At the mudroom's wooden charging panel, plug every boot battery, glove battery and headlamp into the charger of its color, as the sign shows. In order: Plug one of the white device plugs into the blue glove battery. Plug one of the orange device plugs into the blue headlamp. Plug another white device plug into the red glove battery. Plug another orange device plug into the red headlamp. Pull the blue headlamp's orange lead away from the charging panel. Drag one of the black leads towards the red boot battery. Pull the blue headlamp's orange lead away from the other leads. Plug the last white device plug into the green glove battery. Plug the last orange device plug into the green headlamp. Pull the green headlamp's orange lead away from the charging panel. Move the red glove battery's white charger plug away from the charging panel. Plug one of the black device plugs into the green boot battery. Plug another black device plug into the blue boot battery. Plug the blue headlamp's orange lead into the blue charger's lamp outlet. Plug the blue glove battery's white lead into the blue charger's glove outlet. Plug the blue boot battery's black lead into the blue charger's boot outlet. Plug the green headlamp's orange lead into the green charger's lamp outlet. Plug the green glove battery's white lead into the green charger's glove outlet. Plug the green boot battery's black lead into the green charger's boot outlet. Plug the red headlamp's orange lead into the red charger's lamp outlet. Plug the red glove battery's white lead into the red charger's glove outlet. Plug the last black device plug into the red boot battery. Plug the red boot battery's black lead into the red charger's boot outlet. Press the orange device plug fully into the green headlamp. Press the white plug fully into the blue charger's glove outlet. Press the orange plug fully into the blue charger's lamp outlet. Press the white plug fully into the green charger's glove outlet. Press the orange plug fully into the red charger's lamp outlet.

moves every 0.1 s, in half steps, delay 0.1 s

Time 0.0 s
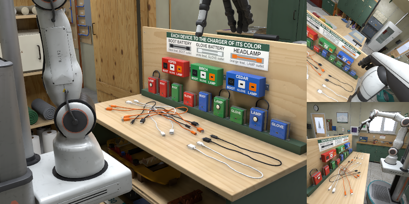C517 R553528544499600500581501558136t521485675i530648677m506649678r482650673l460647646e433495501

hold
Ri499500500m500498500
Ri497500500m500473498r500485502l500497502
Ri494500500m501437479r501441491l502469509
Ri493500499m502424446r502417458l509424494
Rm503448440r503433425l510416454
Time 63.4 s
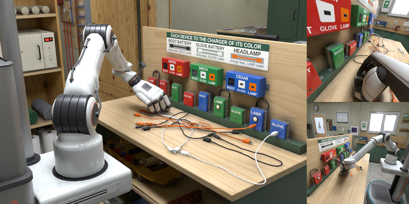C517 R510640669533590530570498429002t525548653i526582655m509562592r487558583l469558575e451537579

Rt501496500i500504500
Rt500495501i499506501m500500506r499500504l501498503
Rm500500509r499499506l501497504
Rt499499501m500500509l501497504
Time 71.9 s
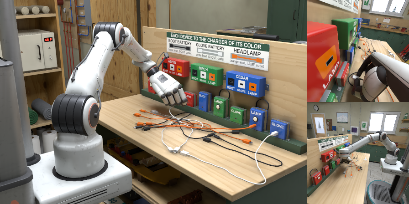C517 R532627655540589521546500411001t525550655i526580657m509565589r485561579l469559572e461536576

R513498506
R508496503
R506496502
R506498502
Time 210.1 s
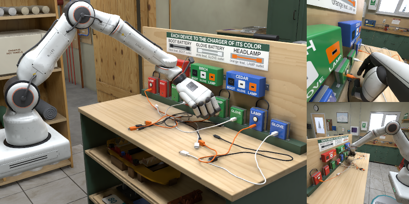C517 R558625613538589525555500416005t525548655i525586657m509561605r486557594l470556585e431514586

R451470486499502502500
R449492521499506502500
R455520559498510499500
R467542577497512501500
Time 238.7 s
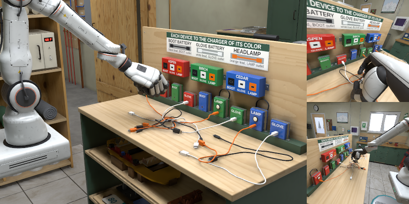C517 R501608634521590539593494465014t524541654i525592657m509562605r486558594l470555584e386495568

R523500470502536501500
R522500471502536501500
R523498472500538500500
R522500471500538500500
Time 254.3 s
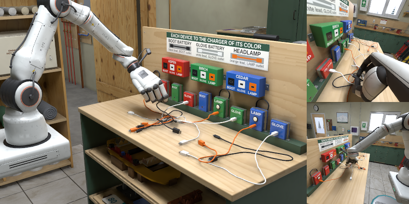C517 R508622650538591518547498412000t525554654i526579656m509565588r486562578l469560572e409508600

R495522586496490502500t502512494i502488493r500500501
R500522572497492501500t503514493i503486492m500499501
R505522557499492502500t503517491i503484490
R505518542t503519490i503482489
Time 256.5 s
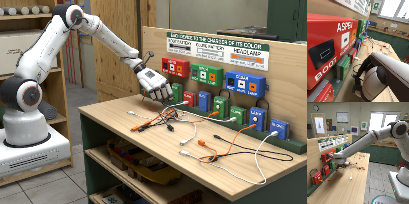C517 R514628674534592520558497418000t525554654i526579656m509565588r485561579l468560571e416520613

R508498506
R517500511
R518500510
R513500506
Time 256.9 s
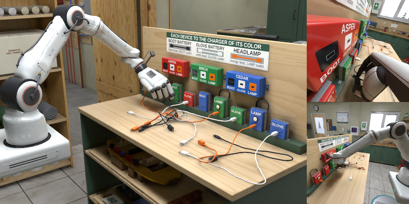C517 R517629676534592520558497418000t525554655i526579656m509565589r485561579l468560571e418522615

R507498504
R505498503500502500500
R505498503500504500500
R505498503500504500500
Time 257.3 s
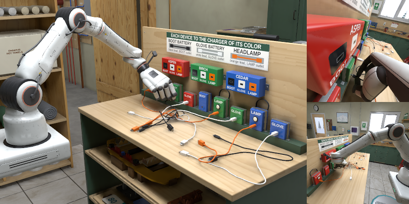C517 R518629677534592519557496418000t525554655i526579656m509565589r485561579l468560571e419524616

Rt502512494i502488493
Rt503514493i503485492
Rt503516491i503483490
R502498501t503518489i503481488
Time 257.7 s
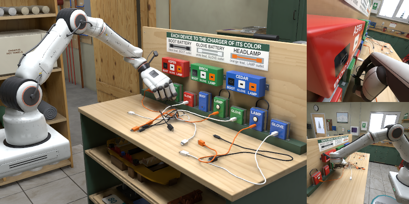C517 R519629677534592519555496417000t525555654i528580657m509565589r485561579l468560571e419524617

Rt504522487i503477485l501499501
R501490503t505528483i505472481
R503484502500500500500t505528482i505472480
R503484502500502500500t506528482
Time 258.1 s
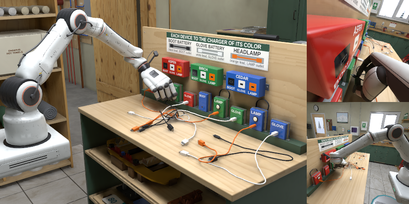C517 R519628677534592519555497417000t524555654i526580657m509565589r485561579l469559572e419524617

R505490503501502498500
R506492506501502498500
R507494507501504498500
R510494507
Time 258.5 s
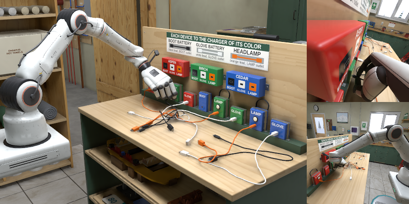C517 R519628678534592518553497416000t523556654i526580657m509565589r485561579l469559572e420526618

R510492507
R508494506
R510494507
hold
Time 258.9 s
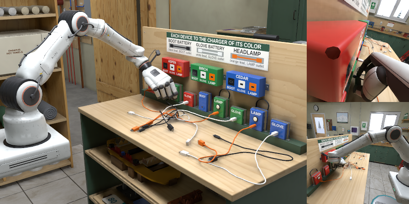C517 R520628678534592517552497415000t523556654i526580657m509565589r485561579l469559572e421527618

hold
R503492502
R498492499t505522487i505478486
R498492499t501508496i501492496l500501500
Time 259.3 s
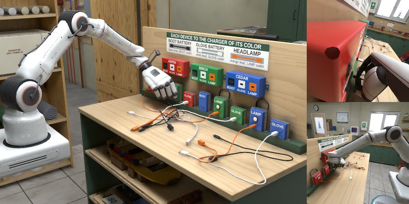C517 R520628678534592518553497415000t523556654i526580657m509565589r485561579l469559572e420526618

Rt500499500i500501500l500500501
Rl500499500
Rt500498500i500502500l501500500
Rt500497500i500502500l501500500
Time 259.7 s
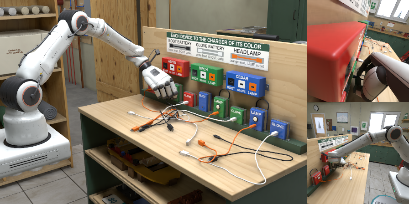C517 R520627679535592518553497415000t523555654i526582657m509565589r485561579l468559572e420526618

Rt500495500i500504499m500499502r500499502l501499502
Rt501495500i500504499m500499508l500499502
Rm500499508r501497508l501498507
Ri499500500m499500509r500498505l501499505
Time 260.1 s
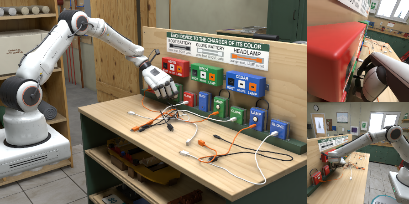C517 R520627679535592518553497415004t523549654i526586656m509563595r485560581l468558574e420526618

Rt501499500i500499500m499499507r500498509l502498508
Rm500498506r500499507
Rm500499504r500499506l501499504
Rl501500502
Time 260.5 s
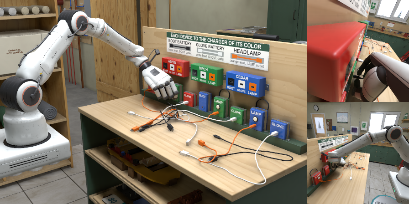C517 R520627679535592518553496415005t524548654i525586657m509561603r486557592l470555583e420526618

hold
Rm500500501
R493494496
R487488491
R478480485
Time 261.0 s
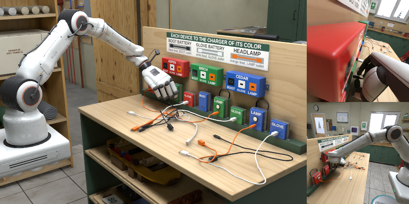C517 R519626678535592518553497415004t524548654i526586656m509561605r486557593l470555584e419524617

R473474479t500497500i499503500
R466468468498496499500t500492500i499507500
R465464455498490499500
R482466430497480498500
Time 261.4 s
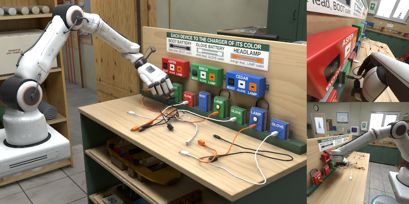C517 R513621673535592518555496417012t524543654i525591657m509561605r486557593l470555584e413515610

R504474408493474496500
R516484397493472496500
R521488398498474496500
R522488396499476497500
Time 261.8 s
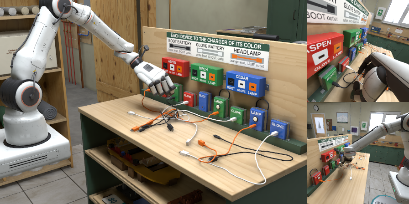C517 R514616655534591522570491429016t524540654i525593657m509561605r486557593l470555584e407504593

R521488398501478496500
R521488398502480497500
R522488396504482498500
R525488396504484498500
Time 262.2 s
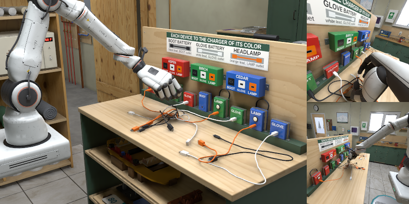C517 R519614633531590529581491442016t524540654i525593657m509561605r486557593l470555584e402498579

R527490400504486498500
R535494403503488499500
R544500407503488499500
R553506410504488501500
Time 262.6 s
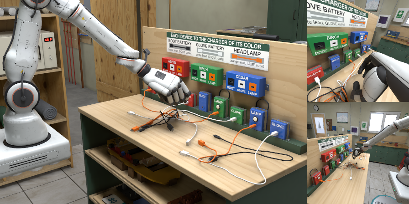C517 R525613612527589536587493452016t524540654i525593657m509561605r486557593l470555584e401497571

R558510414503488502500
R559508419503486502500
R560508422503486502500
R559506424502486501500
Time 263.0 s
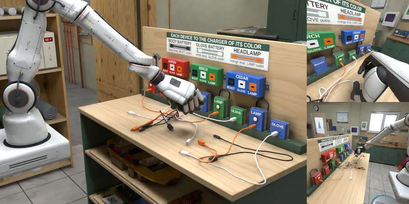C517 R537616594521589542592496462016t524540654i525593657m509561605r486557593l470555584e411500566

R558506426501484503500
R558506426501482503500
R557508427502480501500
R558508428500480500500
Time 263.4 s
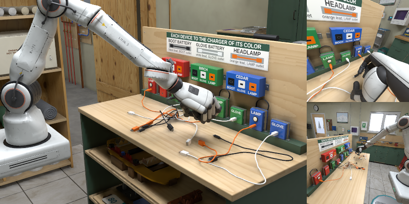C517 R549618578512589545597500475016t524540654i525593657m509561605r486557593l470555584e424506559

R555508433497480501500
R545506444497482501500
R533504455498486499500
R518500473
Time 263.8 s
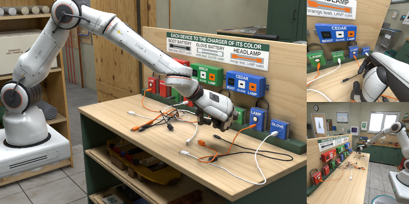C517 R559621564503589545600502490016t524540654i525593657m509561605r486557593l470555584e436515552

R506498492499498497500
hold
hold
hold
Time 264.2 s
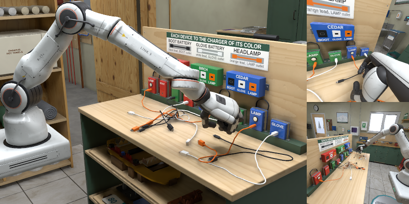C517 R561621562503589545600501493016t524540654i525593657m509561605r486557593l470555584e437516551

hold
R498496503
R495496504
hold
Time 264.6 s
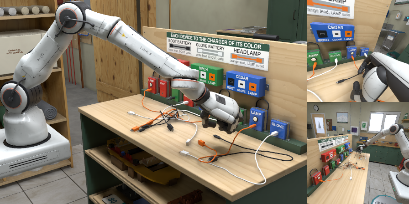C517 R561621563503589545600500493016t524540654i525593657m509561605r486557593l470555584e436516551

hold
hold
R499506516498498499500
R501514534498496499500
R501524552500492500500
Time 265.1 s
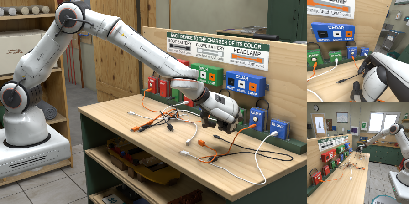C517 R561622565503590544600500494016t524540654i525593657m509561605r486557593l470555584e437516552

R500528560501490498500
R501534563499490497500
R500536560499490497500
R499540540501492498500
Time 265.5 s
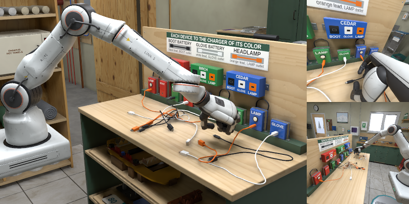C517 R561629578500590544600499501016t524540654i525593657m509561605r486557593l470555584e441519556

R499540519501494498500
R498532503
R497526501
R498520499
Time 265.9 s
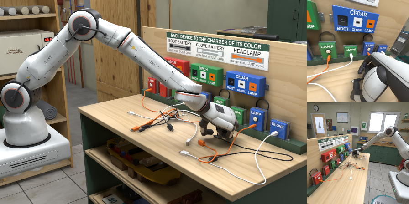C517 R561637582499590544600499505016t524540654i525593657m509561605r486557593l470555584e445523556

R498514499
R498506499
hold
hold
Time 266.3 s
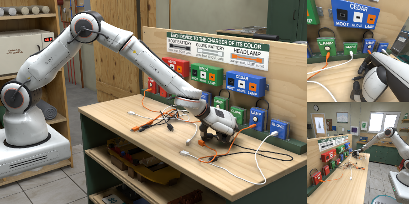C517 R562640582499589545600499504016t525540654i525593656m509561605r486557593l470555584e446524556

Rt500505501i500497500
Rt499508500i500495500
Rt499506500
Ri500495500
R497500501i501495500
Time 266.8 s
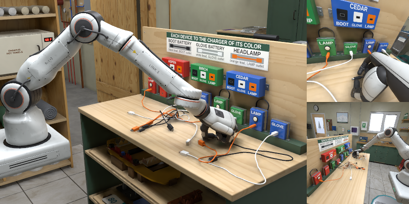C517 R561640581499589545600499504007t525546654i525589657m509561605r486557593l470555584e446524556

Ri501495500
Rt500502501i501495500
Rt499503501i500495500
Ri500495500
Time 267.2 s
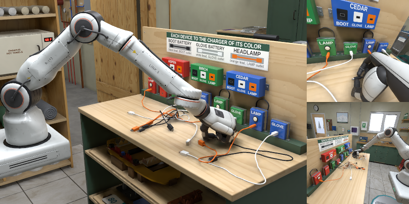C517 R561640581499590545600499504003t525547655i526583657m509561605r486557593l470555584e446524556

Rt499504500i500495500
Rt500504500i500500499
Rt500501499i500498499
Rt500503498i501495497m500501497r500501497l500500498
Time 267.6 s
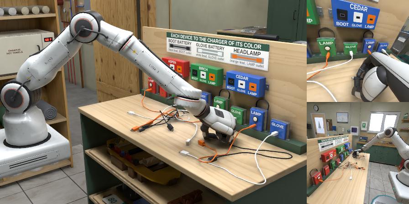C517 R561640581499590545600499504000t525551655i526580657m509561605r486557593l470555584e446524556

Rt500505497i501492496m500499495r500500496l501500496
Rm500500495r500500496
Rt500507498i501494498m500500495r500500496l501501496
Rm500500495r500500496l501501496
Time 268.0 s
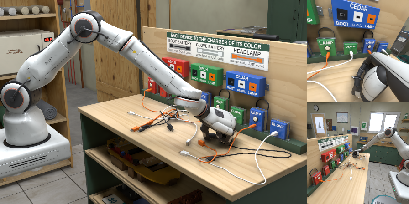C517 R561640581499590545600499504000t525551654i526577655m509561600r486557589l470556580e446524556

Rm500500496r500501496
Rt500507497i501494497m500500496r500501496l500501497
R497498501t500508497i501493497m500500496r500501496l500501497
R494488501500496500500t500509496m500500496r500501496l500501497
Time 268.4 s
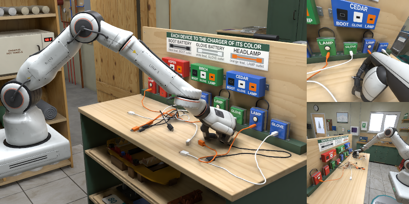C517 R561640581499590545600499504000t525551654i526577656m509562594r486558584l470557576e446524556

R488478499500492500500t500507497i501494497m500501497l500501497
R479476495501488498500t500504498i501496498m500502498r499502498
R470484494501484498500t500503498l500501499
R475502495500486500500r499502499
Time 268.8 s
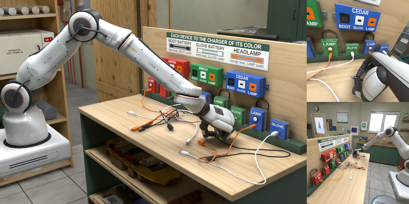C517 R558637581497589545599498511000t525552654i526577657m509563590r486559580l469559573e444522555

R487516498500490500500i500497498
R494516501t500501500i500499500r501500500
R498506499t500500501i500501500r500499500
R499500494t500499500i500502500
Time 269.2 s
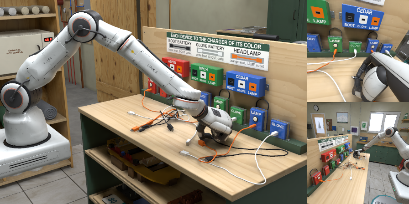C517 R556640581494590544598498517000t524551655i526578657m509563590r486560580l469559572e445524554

R500500490t500498500i500502500
R498500492t500497500i500503500
R498500496t500495500i499506500m500499503r500499502l500499502
Rt500497500m500499508l501498505
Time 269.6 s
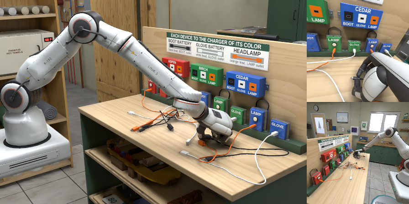C517 R556640579494589544598498517002t524548655i526581657m509563590r486559580l469559572e445524553

R497500501t500505500i500496500m499499515r500498513l501497512
Rt500507500i501495500
Ri501495500
Rt500501500i500499499
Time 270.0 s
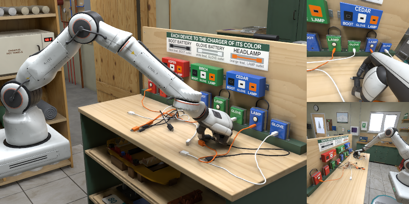C517 R556640579494589544598498517000t525552655i526581657m509562605r486557593l469556584e445524553

Rt500503498i501495497m500500497r500501498l501500498
Rt500506496i501492495m500500495r500500496l501501496
Rt500507496r500500496
Rt500505498i500496499m500500495r500500496l501501496
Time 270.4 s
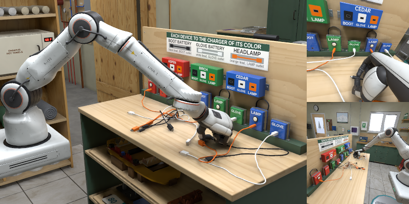C517 R556640579494590544598498517000t525552654i526578655m509562601r486557590l470556582e445524553

Rt500503499i500498500m500500496r500500496l501501497
Rm500500496r500501496l501501497
Rm500500496r500501496l500501497
R497496501t500505498i501496498m500500496r500501496l500500497
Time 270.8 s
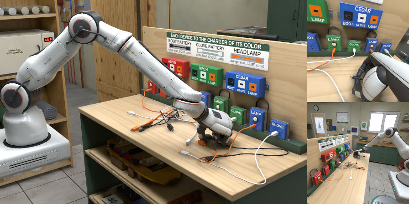C517 R556640579494589544598498517000t525552654i526579656m509562596r486558585l470558578e445524553

R497486501t501509496i502492496m500501496l500501497
R497472501t501510496i502491496m500501497r499501497l500501497
R497456501500508500500t501511495i501490495m500501497r499502498
R496446502501516498500i501490495m500501498r499502498
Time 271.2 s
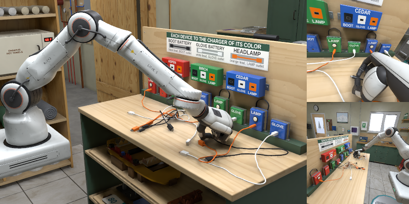C517 R556637579494589544599498517000t525553654i527579656m509563591r486559581l469559574e443521554

R490440508502526497500t501512494i502489494l500500499
R487438513501534496500t502514493i503487493r500502499
R476438525501538496500t502516492i503484491
R470446538502538497500t502519490i503482489m500500499r500501499
